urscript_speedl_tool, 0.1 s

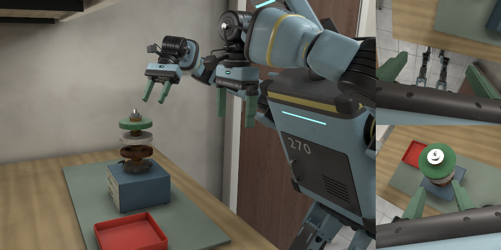R -109 185 1049, -31 76 -57, -88 -1 47, 49. L 114 181 780, 0 100 0, -44 0 90, 110. Base. Camera 507, 0 25 97, 100 -1 0

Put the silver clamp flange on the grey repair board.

speedl(in_tool([0.129, -0.020, 0.096, -0.37, 0.41, 0.44]), a=5) # right
rq_move(141) # right
speedl(in_tool([0.000, 0.000, 0.000, 0.00, 0.00, 0.00]), a=5) # left
rq_move(0) # left
set_base([0.000, 0.000, 0.00])
